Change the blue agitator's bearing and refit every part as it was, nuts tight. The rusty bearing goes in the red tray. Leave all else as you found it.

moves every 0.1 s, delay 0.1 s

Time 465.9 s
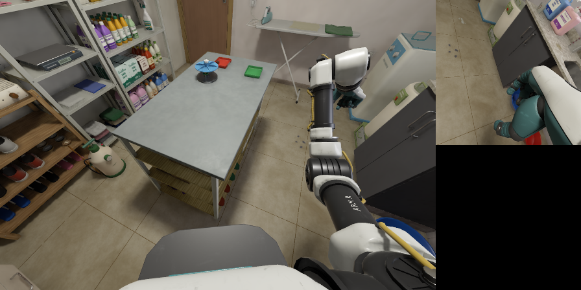C552 R612594371500600501592499540032t515514624i515579625m506544574r490540566l479539559e573593298 E495550

B510479498
B514471496
B518463495
B521456495
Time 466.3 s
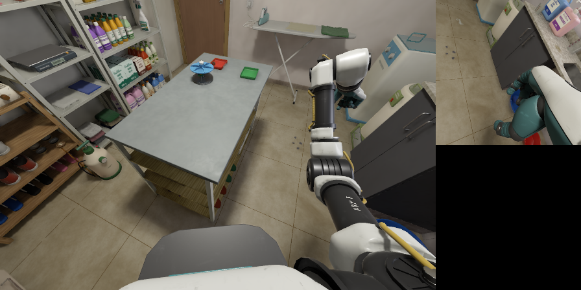C552 R613594372501600501592499540032t515514624i515579625m506544574r490540566l479539559e573593297 E495550

B523450494
B525445493
B528441493
B529438493
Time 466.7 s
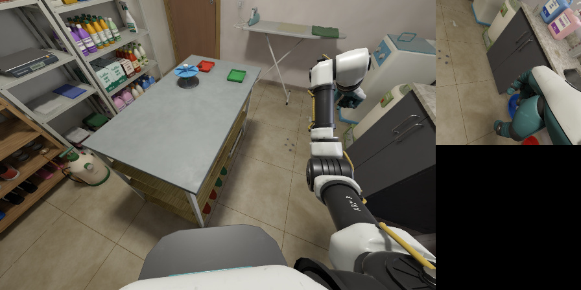C552 R613594372501600501592499540032t515514624i515579625m506544574r490540566l479539559e571593297 E495550

B529437492
B529436492
B530437492
B529439493
